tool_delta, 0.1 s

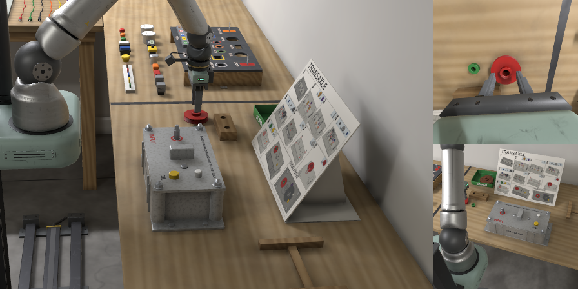R -9 908 2029, 0 100 0, -17 0 99, 45. Camera 957, 3 46 89, 100 -6 0

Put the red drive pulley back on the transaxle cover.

R500500501500500500500
